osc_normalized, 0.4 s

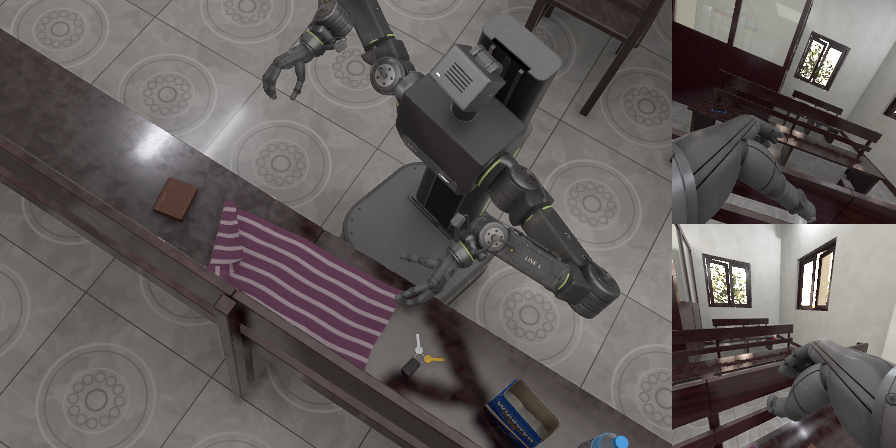R 382 -272 643, 57 46 -68, 79 -52 31, 33, tips 13 21 103, 18 65 105, 3 68 105, -10 71 102, -23 72 92. L 478 213 620, 61 -67 -43, -76 -64 -8, 81, tips 13 10 103, 18 -89 104, 3 -89 105, -11 -90 102, -24 -88 86. Camera 1048 469 2161, -32 -26 -91, -74 67 7

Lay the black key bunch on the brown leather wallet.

[0.125, 0.030, -0.249, -0.315, -0.141, 0.345, -0.19, 0.000, 0.000, 0.000, 0.000, 0.000, 0.000, 0.000, 0.000, 0.000, 0.000, 0.000, 0.000, 0.000, 0.000, 0.000, 0.001, -0.002, 0.000, 0.000, 0.000, 0.000, -1.00, 0.000, 0.000, 0.000, 0.000, 0.000, 0.000, 0.000, 0.000, 0.000, 0.000, 0.000, 0.000, 0.000, 0.000, 0.000]
